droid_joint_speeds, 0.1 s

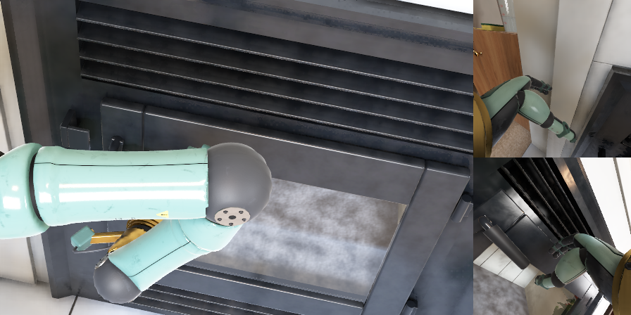R joints 134 73 -36 137 -59 97 -31, 308 -345 507, 73 -18 -66, 62 -21 75, 49, tips 13 8 104, 18 70 105, 3 70 105. L joints 156 6 82 137 92 84 14, 304 -5 698, 59 -48 -65, -65 -76 -3, 81, tips 13 10 103, 18 -89 104, 3 -89 105. Torso joints 271. Camera -289 -444 1195, 69 5 -72, 18 -98 10

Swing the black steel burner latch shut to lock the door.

[-0.14, 0.75, 0.58, 0.04, -0.24, -0.55, -0.91, 0.38, 0.000, 0.000, 0.000, 0.000, 0.000, 0.000, 0.000, 0.000, 0.000, 0.00, 0.00, 0.00, 0.00, 0.00, 0.00, 0.00, 0.00, 0.000, 0.000, 0.000, 0.000, 0.000, 0.000, 0.000, 0.000, 0.000, 0.000]
